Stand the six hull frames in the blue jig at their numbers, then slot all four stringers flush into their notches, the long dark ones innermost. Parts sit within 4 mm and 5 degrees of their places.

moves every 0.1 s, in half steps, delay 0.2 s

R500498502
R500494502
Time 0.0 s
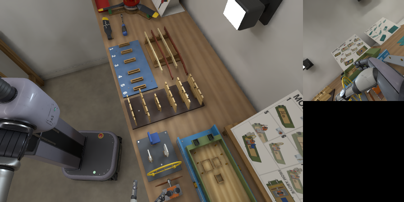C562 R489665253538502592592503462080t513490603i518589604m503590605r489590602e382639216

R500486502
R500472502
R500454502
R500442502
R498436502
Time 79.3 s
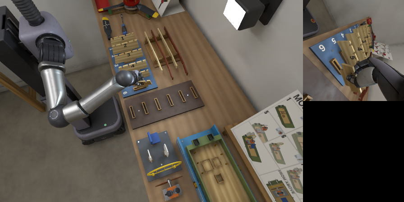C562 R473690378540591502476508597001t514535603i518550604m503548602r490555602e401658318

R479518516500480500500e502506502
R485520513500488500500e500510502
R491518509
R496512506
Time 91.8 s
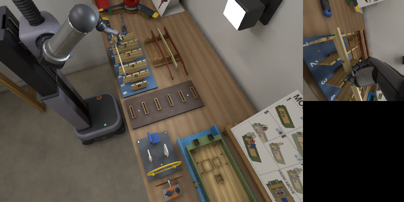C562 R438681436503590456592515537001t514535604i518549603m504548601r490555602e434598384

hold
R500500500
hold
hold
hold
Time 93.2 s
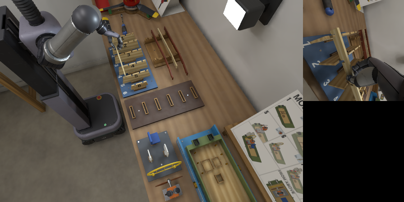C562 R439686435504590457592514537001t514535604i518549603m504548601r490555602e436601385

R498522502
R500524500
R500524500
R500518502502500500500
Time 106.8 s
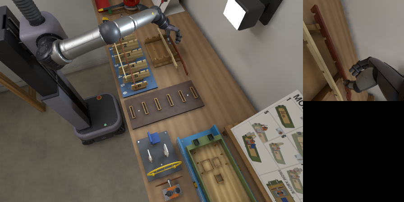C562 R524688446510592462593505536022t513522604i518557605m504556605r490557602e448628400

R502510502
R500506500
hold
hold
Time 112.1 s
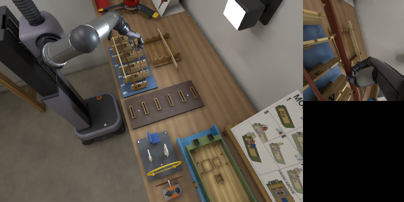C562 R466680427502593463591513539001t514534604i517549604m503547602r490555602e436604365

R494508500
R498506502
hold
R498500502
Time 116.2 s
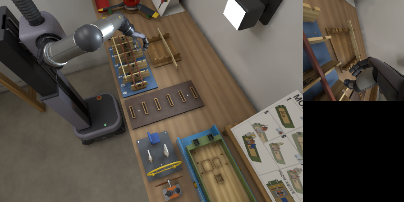C562 R480682431506592461590511541021t513522604i517556605m503556605r490557602e440608372

R619512544501506490500e528542571
R609522539501504490500e526550570
R596530534501504492500
R574532526500502494500
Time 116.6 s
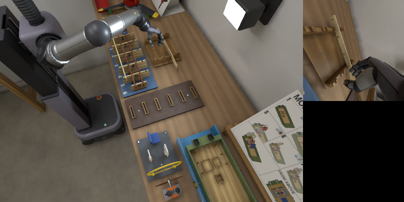C562 R501683439508592461592508538022t513522604i518557605m503556605r490557602e445615384

R553530520500502494500
R529524512
R511518507
R502510502
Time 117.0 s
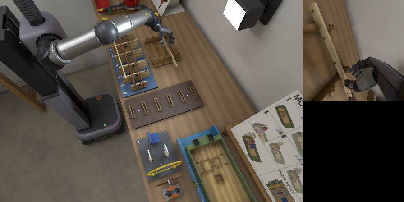C562 R514688443510591461593505536022t513522604i518557605m503556605r490557602e447622393

R498506500
R498502500
hold
hold
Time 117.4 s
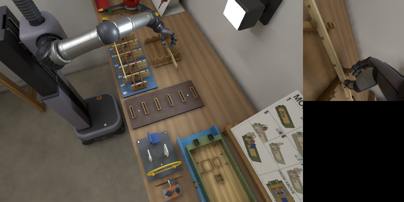C562 R515690443511591461593504536022t513522604i518557605m503556605r490557602e447623393

R498502500
R498508500
R498518500
R498528502
R498534502
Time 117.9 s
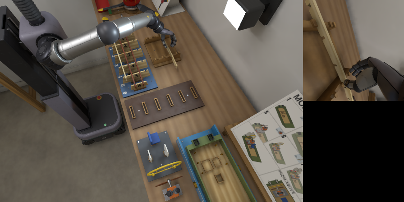C562 R515691443511591461593504536022t513522604i518557605m503556605r490557602e448624394

R498534500
R498526500
R496518500
R496510502
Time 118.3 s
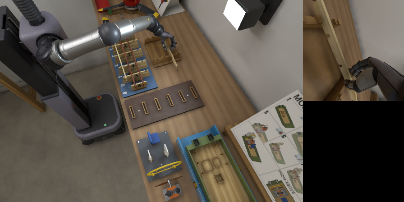C562 R515697443511591461593504536022t513522604i518557605m503556605r490557602e448626395

hold
hold
hold
Rt500505500i500497500m500497500r500498500
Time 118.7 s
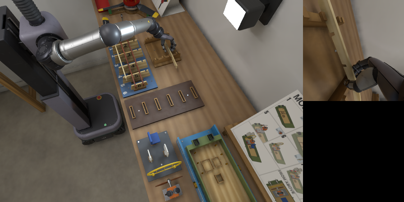C562 R515699443511591461593504536022t513522604i518557605m503556605r490557602e448627395

Rt500507500i501494499m501494498
Rt500507500i501494499
Rt501508499i500494498m500494497
Rt501509498i500494498m500495497
Rt501509498i500495498m500495498
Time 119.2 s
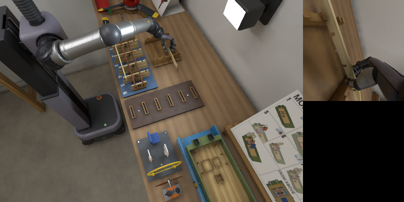C562 R515699443511591461593504536010t513529604i518551604m504551603r490555602e448627395

Rt501509498i500495499m500496499
Rt501509498i499495498m500496499
Rt500511496m500495498
R498498500t500513495
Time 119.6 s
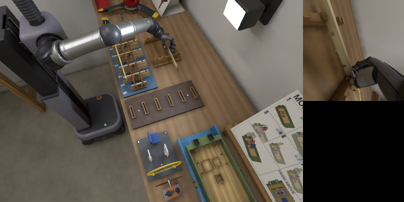C562 R515699443511591461593504536002t514533604i519548603m503547602r490555602e448627395

Rm501496498
hold
hold
R498494500
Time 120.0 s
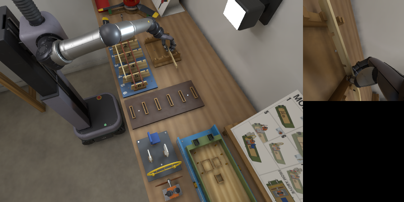C562 R515699443511591461593504536001t514534604i518549603m504547602r490555602e448627395

R498488500e500498494
R498474502e501494492
R498458502
R494440500
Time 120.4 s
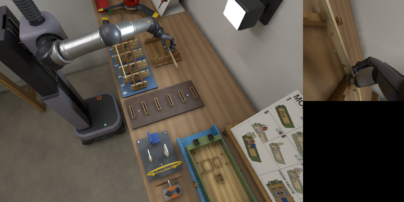C562 R515698443511591461593504536001t514534604i518549603m504547602r490555602e448626394

R486426497
R469424489500500502500
R449428484500500504500
R426444476499500508500e481450444
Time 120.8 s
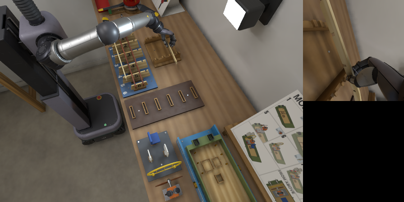C562 R513687443511591461593504536001t514534604i518549603m504547602r490555602e447620391

R406460468501498508500e479454434
R391478463501498510500e478460428
R385488462501498510500e476464432
R385496462499498512500
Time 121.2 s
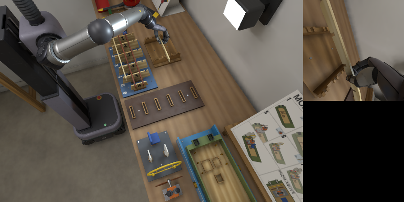C562 R499679438508592462593507537001t514534604i518549603m504547602r490555602e443611381

R392500465499498510500
R406504470499500510500
R422504476501500508500
R441508481e490496473
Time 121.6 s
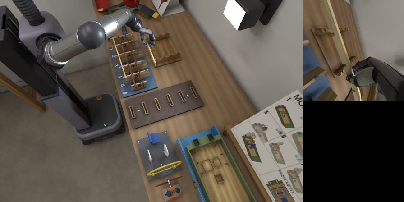C562 R481679431504592462592512538001t514534604i518549603m504547602r490555602e439607371

R457510486500500504500e496502480
R474510494
R486510499
R494506502500500502500
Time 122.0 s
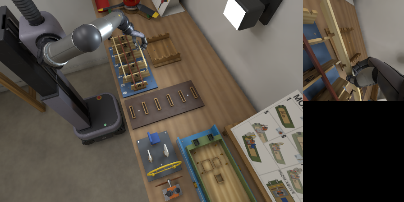C562 R472681428501593462591515538001t514534604i518549603m504547602r490555602e438606367

R498506502
R498502500
hold
hold
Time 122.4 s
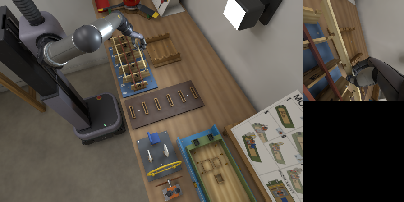C562 R472682428500593462591516538001t514534604i518549603m504547602r490555602e438607367

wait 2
R500502502
R500506502498498500500
R500514504
R498518504496498500500
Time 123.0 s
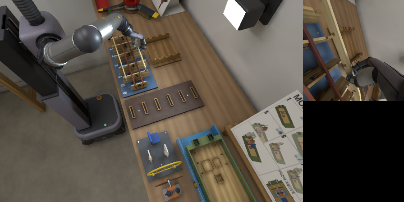C562 R472682428500592462591516538001t514534604i518549603m504547602r490555602e438607368

R498522504
R498520502
R498520502
R498518502
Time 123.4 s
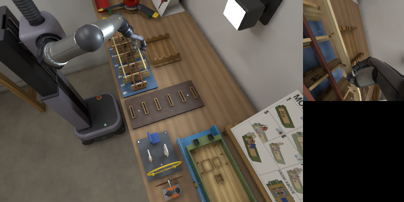C562 R472686429501592460591516539001t514534604i518549603m504547602r490555602e439608370

R498520502
R498522500
R498524500
R498524500
